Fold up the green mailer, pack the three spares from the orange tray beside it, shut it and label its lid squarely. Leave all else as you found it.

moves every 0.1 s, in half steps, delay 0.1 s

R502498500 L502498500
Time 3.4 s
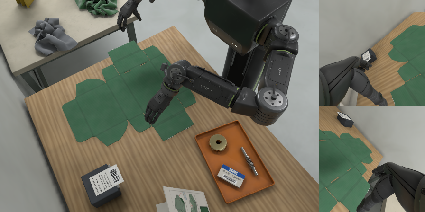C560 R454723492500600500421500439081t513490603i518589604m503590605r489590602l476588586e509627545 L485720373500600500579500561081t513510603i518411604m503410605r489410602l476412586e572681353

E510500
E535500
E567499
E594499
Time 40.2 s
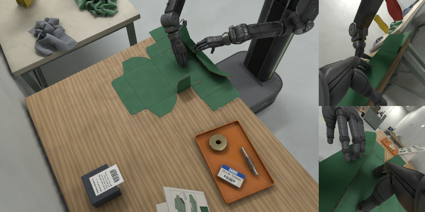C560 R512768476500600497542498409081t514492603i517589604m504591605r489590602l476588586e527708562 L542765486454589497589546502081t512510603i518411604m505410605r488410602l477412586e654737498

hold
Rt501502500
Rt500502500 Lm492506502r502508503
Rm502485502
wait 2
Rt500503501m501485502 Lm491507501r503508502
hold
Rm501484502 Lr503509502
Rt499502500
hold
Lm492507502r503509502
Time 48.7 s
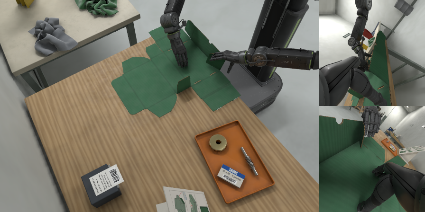C560 R512768476501600498543498410081t513493603i517589604m504589605r489590602l476588586e527708563 L559759457453588496572535440081t512510603i517410604m503410606r490410602l477412586e659702417

L504500515i501499500
Rm497495502
Rt499501500 Li501500500
hold
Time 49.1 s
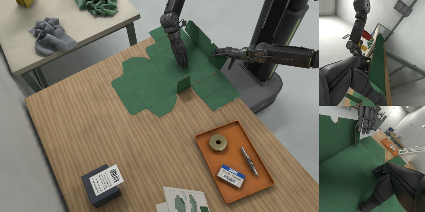C560 R512768476501600498543498410081t513493603i517589604m504589605r489590602l476588586e527708563 L561759461453588496572536440081t512510603i518409604m503410606r490410602l477412586e661704419

Rm497496502 Li501500500
Li501500500
L497502500
L496502499i500501501
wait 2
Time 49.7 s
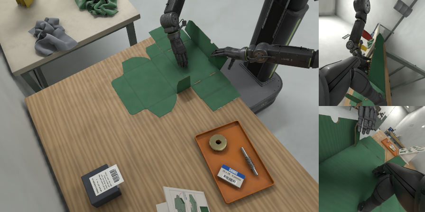C560 R512768476501600498543498410081t513493603i517589604m503589605r489590602l476588586e527708563 L561759461453588496572536440081t512510603i518410604m503410606r490410602l477412586e661704419

Rm497496502 L497502500
hold
Rm497497502
Li500498499
Li500497499
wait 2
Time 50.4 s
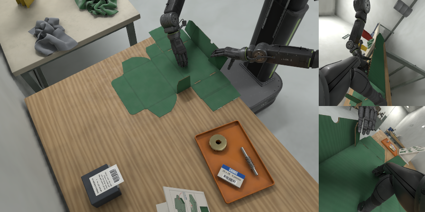C560 R512768476500600498543498410081t513493603i517589604m504589605r489590602l476588586e527708563 L560759461453588496572536440081t512510603i518412605m503410606r490410602l477412586e660704419

Li500498499
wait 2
Rt500501500
hold
Rm496497502
hold
Li501497499
hold
Rm496498502 Li501497499
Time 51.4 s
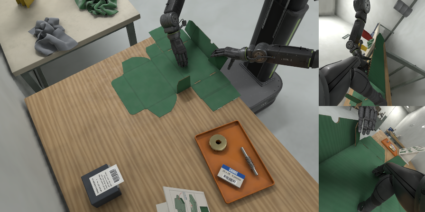C560 R512768476501600498543498410081t513493603i517589604m503590605r489590602l476588586e527708563 L560759461453588496572536440081t512510603i517412604m503410606r490410602l477412586e660704419

hold
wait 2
Rt500500501
Li500501500
hold
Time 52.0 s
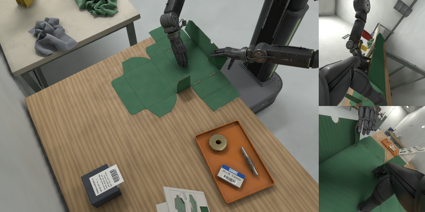C560 R512768476501600497543497410081t513493603i517589604m503589606r489590602l476588586e527708563 L560759461453588496572536440081t512510603i518409603m503410606r490410602l477412586e660704419

hold
hold
Li500501501
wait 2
Rm496499501
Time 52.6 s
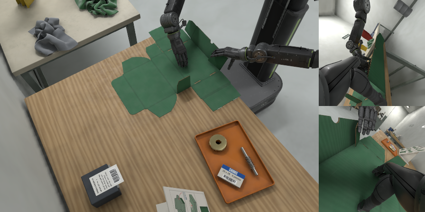C560 R512768476500600498543498410081t513494604i517589604m503589606r489590602l476588586e527708563 L560759461453588496572536440081t512510603i518410604m503410606r490410602l477412586e660704419

hold
R499520504 L501502496t500498501i500503501m500503500r500503500l500502501
R504520508 L511500478500498500500t500492501i500508501m500508499r500509500l500506503
R513520512 L524498458502494501500t500488501i500511501m500511500r500512500l500508504
R520520517t501500499m497499501 L534498438505484504500t500489501i500512500m500512500r500511500
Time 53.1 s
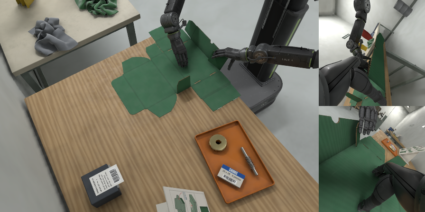C560 R513768476500600498543498410081t512494604i517589604m502589605r489590602l476588586e527708563 L561759459453588496572536440077t512506604i517417605m503416605r490416602l477416588e661703418

R523520520 L540502427508476506500i500511500m500512500r500512500l500506503
R527520520t505500500m499499501 L548506433512470511500t500496499i500512500m500512500r500512500l500509502
R532518521t506501501m503498502 L549506444512470511500t500497498i500510500m500511500r500510500l500509502
R533518522t507501501m505497502 L541496456507476508500t500493499i500505500m500505500r500505500l500506500
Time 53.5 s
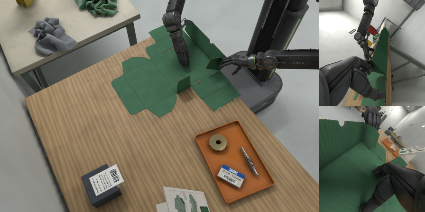C560 R515768478500600498542498409081t509493602i517589604m496592604r488590602l476588586e527709566 L568759448450587495577542452052t512496605i517432605m503431605r490432602l477427592e670700419

R533516522t508502501m506494502 L520482463499484502500t500490500i500503500m500503500r500503500l500505500
R529516522t508502501m507492502e501500516 L488454459490494490500t500496500i500504500m500502500l500505500
R524510518t508502501m507491502 L459428454482502481500t501484498i500511499m500506499
R511494508504498498500m507490503 L436410455474510478500t500497500i501500500m500501500e429434434
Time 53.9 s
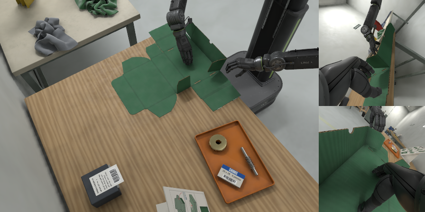C560 R519768480499600498542499409081t512492603i517589604m499595604r489590602l476588586e527709570 L570755441451587490581541458038t513487605i517438605m503436605r490436602l477434592e677699422

R498478499m505489503 L423404462471518478500m500499500
R502466491504496498500m505489502 L414406481472528487500
R514462485502494497500t497497500m502495500 L405412496475536494500i500498500
R542472484503492492500t495496500m499504499 L398432506480540497500
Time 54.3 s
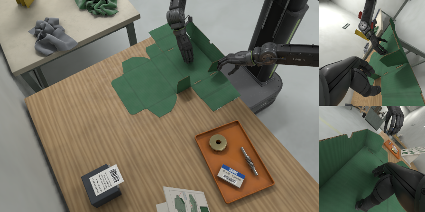C560 R520765480501600500543500410081t518493603i517589604m506584607r489590602l476588586e526708570 L558741435459589481580525445035t512484605i518437605m503437605r490436602l477434592e665690412

R562490484503492490500m498506499 L394452505485540496500
R562510487503492490500m498505499 L390484503493540490500
R549528492t499500500 L391510498500538483500
R530540497501496496500 L395538494505536476500
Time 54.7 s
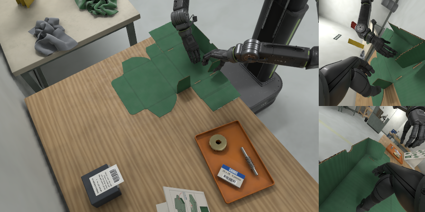C560 R528763477505600501547499412081t513489603i517589604m504589605r489590602l476588586e526708568 L542734435458589482568518429035t512484605i518437605m503437605r490436602l477434592e647691410

R514544501 L400556493510532473500
R506532502 L418562493509526474500
L435560496508520479500
L455558496505512486500
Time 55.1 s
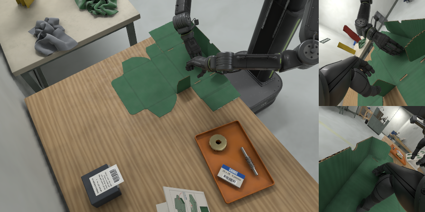C560 R531768476507600500548497412081t513489603i517589604m504590604r489590602l476588586e528710566 L525743433471595495554512417035t512484605i518437605m503437605r490436602l477434592e624696414

L470556497
Rm500500502 L480556497
L487550498
L492536497
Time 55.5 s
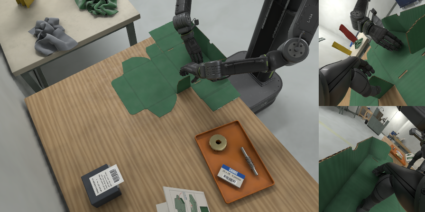C560 R531768476507600500548496412081t513489603i517589604m504589604r489590602l476588586e529711566 L520752433475597498551511415035t512484605i518437605m503437605r490436602l477434592e613699421

Rm499500502
L498508499
Rt500502500m499500502
hold
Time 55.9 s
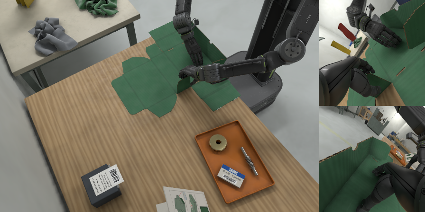C560 R531768476507600499548496413081t513489603i517589604m503589604r489590602l476588586e529711567 L519756433475597497552511415035t512484605i518437605m503437605r490436602l477434592e611701423

Rt500502501m499501503
hold
hold
L501500498
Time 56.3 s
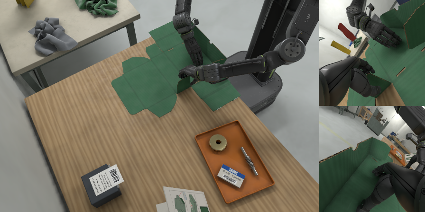C560 R531768477507600499548495413081t513489603i517589604m503590606r489590602l476588586e529711567 L519756433475597497552511415035t512484605i518437605m503437605r490436602l477434592e611701423

hold
hold
Rm499501501 L486500489t500496500i500503500m500503500r500504500l500503500
L470500480t500494500i500505500m500505500r500505500l500505500
L458500473i500505500m500505500r500505500
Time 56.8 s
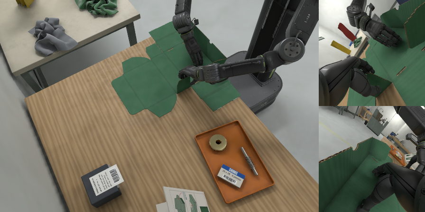C560 R531768477507600498548495413081t512489603i517589604m503589606r489590602l476588586e529711567 L518756432475597497552511415032t513483605i518438605m503438605r490438602l477436592e611701423

Rm499501500 L455500474t500495500i500505500m500505500r500505500l500505500
Rt501502500 L467498480t500495500i500505500m500505500r500505500l500505500
Li500505500m500505500r500505500l500505500
Lt500496500i500505500m500505500r500506500l500505500
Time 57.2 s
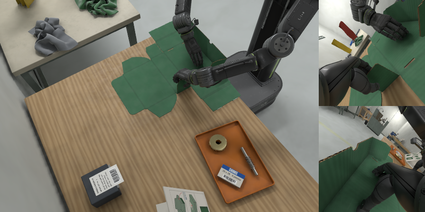C560 R531768477507600499548496413081t513489603i517589604m503590605r489590602l476588586e529711567 L511756428475597498552511415019t513476605i518445605m503445605r490444602l477443592e601699428

Rt501503501 Lt500495500i500505500m500505500r500505500l500505500
Rt501504501 Lt500495500i500505500m500505500r500506500l500505500
Lt500495500i500505500m500505500r500506500l500505500
Rt501505501 Lt500495500i500506500m500505500r500506500l500506500
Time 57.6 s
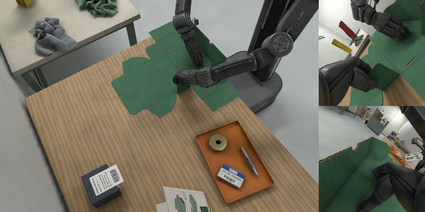C560 R531768477507600499548496413081t513489603i517589604m503590605r489590602l476588586e529711567 L511756428475597497552511415007t513471605i518451606m503451605r490451603l477449592e600699428

Rt501506501 Lt500495500i500506500m500505500r500506500l500506500
Rt501506502m499500502 Lt500498500m500501500r500501499l500506500
Rt501506502 Lt502483493i499507496m500503498r500504498
Lt504469483i498514492m501507496r501506497
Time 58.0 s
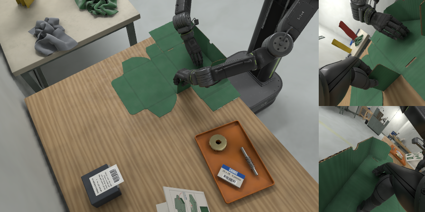C560 R531768477507600500548496413081t513490603i517589604m503590605r489590602l476588586e528711567 L511755428475597497552511415001t513469605i518456606m503455606r489455603l476456592e601699428

Rt501506501 L503500500t506461474i498519488m501510494
Rt501505501m499500502 L514492505t506464476r501507497
L528484509t506464476i495520489m500512494l501502500
Rt501504500 L539478514499500502500t506464476i497521488r501508496
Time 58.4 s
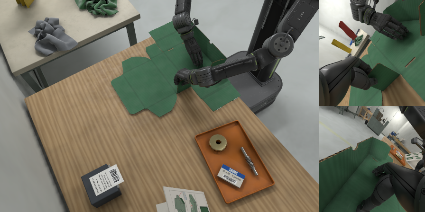C560 R531768477507600499548496413081t513490603i517589604m504590605r489590602l476588586e528711567 L512755428475597497552511415000t513465604i518456605m504455605r489455603l476458592e601699428

Rm498499501 L545478516498500506500
L549484522495500514500m501511494r502507497e577504460
Rt500504501 L552490527489500522500
L552496531485500526500
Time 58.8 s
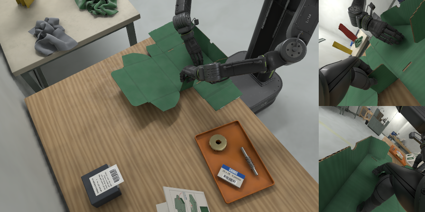C560 R531768477507600500549496413081t513490602i517589604m506591605r489590602l476588586e528711567 L517753430471596494551510415000t512466604i518456605m504456605r489455602l477459592e611700422

Rm495497502 L555502534484500528500
L552510534490500523500
Rm495497502 L550518533494502515500
Rt500504501m494497502 L547524530
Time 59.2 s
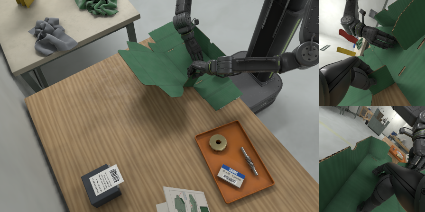C560 R531768477507600500549496413081t513490603i518589604m506591605r489590602l476588586e529711566 L525751435456588485550511414000t510465604i518456605m505456605r490455602l477459592e625701417

Rm494496502 L544528528t510464476m499511494r501506497
L541532526
Rm494496501 L535536524
Rm494495501 L527536518t511464476i498522487r500505498
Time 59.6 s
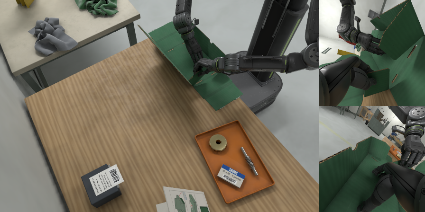C560 R532768477507600500549496413081t512490603i518589604m505591605r489590602l476588586e529711566 L532754439453587484549511414000t510465603i518455605m505456605r490456602l477459592e633702416

Rm493495501 L516532512
L508526506
Rm494494502 Lt510465476i498523487m499512493l502501499
Rt502504501
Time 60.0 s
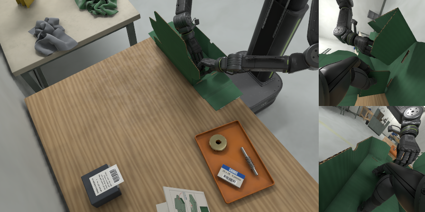C560 R532768477507600500549497413081t511490603i518589604m503591605r489590602l476588586e529711566 L535756441452587484549511413000t511464603i518455605m505456605r490456602l475460592e635703416

Lt510465476l505501499
Rt503504501m495493502
hold
hold
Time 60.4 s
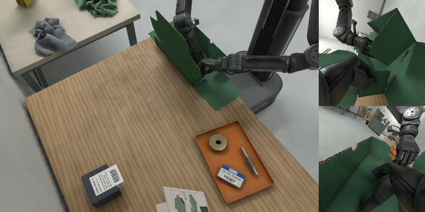C560 R532768477507600500549497413081t512490603i518589604m503591605r489590602l476588586e529711566 L535757442452586484549511413000t512464603i518455605m504456604r490456602l475460591e635703416

Lt510465477l506500499
Rt503503501m496492503
hold
Rt504503501 L500516497i498524486r501504499l505498500
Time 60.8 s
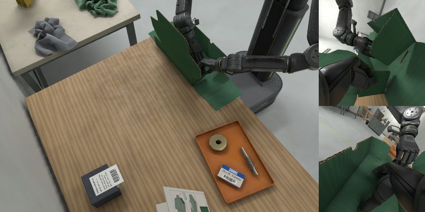C560 R532768477507600500549496413081t512490603i518589604m503591605r489590602l476588586e529711566 L535757442453587484549511413000t512464603i518455605m504456605r490456602l476460590e635703416

Rm496492502
Rm496491502 Ll505497500
hold
Lt509466477r500505498l505496501
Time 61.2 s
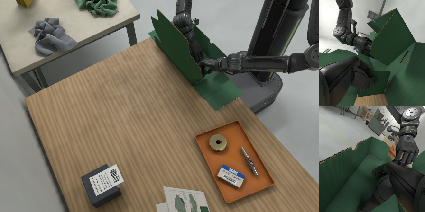C560 R532768477507600499549496413081t512490603i518589604m503590605r489590602l476588586e529711566 L535757442453587484549511413000t512464603i518455605m504455605r490456602l476459590e636703416

Rm497491502 Ll505495501
hold
hold
Lt509466478l501499499
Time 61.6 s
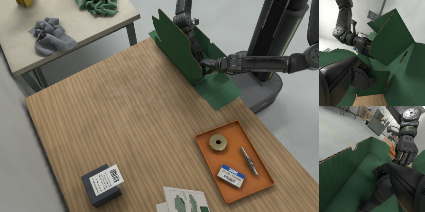C560 R532768477507600499549496413081t513490603i518589604m503590605r489590602l476588586e529711566 L535757442453587484549511413000t512464603i518455605m504455604r489456602l479454591e635703416

hold
Lm500512494l499499500
Li498525486l497496501
hold
Rm497490502
hold
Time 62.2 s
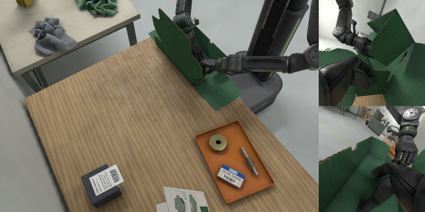C560 R532768477507600499549496413081t513490603i518589604m503590605r489590602l476588586e529711566 L535757442453587485549511413000t513464603i518454606m503455605r489456602l478451591e635703416

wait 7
Rm497489501
hold
hold
Rm497489502 Lt509467479i498526485m501511494r501506498l500501500
hold
